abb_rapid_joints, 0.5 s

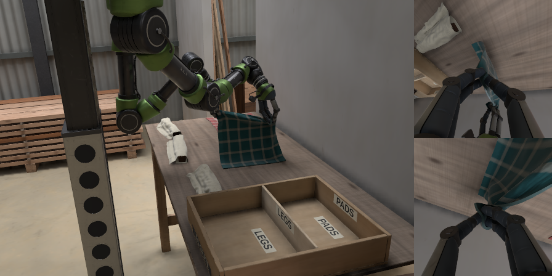R joints -42 43 60 -53 -106 -81, 624 114 191, 22 -9 -97, -37 91 -17, 0, tips 0 -6 146, 12 6 147, -12 6 148. L joints -1 -12 145 -16 -99 -121, 410 199 218, 23 -34 -91, 55 82 -16, 0, tips 0 7 147, 12 -5 148, -12 -7 147. Torso joints 711. Base. Camera -17 -1297 685, 23 91 -35, 96 -26 -4
T_ROB_R: MoveAbsJ [-42.0,43.3,59.7,-52.6,-105.9,-81.2], vmax, fine, tool0;
T_ROB_R: g_MoveTo 0.0;
T_ROB_R: Set_thumb [0.0,-6.1,146.0];
T_ROB_R: Set_index [11.5,5.8,146.8];
T_ROB_R: Set_middle [-11.5,5.9,147.5];
T_ROB_L: MoveAbsJ [-1.1,-11.9,144.7,-16.3,-99.2,-120.6], vmax, fine, tool0;
T_ROB_L: g_MoveTo 0.0;
T_ROB_L: Set_thumb [0.0,6.6,146.6];
T_ROB_L: Set_index [11.5,-5.0,147.7];
T_ROB_L: Set_middle [-11.5,-6.6,147.4];
Set_torso [711.5];
Set_base [0.0,0.0,0.0];

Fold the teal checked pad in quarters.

T_ROB_R: MoveAbsJ [-39.3,38.5,68.2,-53.5,-106.0,-85.9], vmax, fine, tool0;
T_ROB_R: Set_thumb [0.0,8.7,138.7];
T_ROB_R: Set_index [11.5,-5.0,141.5];
T_ROB_R: Set_middle [-11.5,-7.4,141.4];
T_ROB_L: MoveAbsJ [-10.4,-11.2,144.3,-21.4,-101.5,-114.1], vmax, fine, tool0;
T_ROB_L: Set_thumb [0.0,-8.2,139.4];
T_ROB_L: Set_index [11.5,7.1,142.0];
T_ROB_L: Set_middle [-11.5,4.3,142.3];
Set_base [0.0,33.0,-0.1];
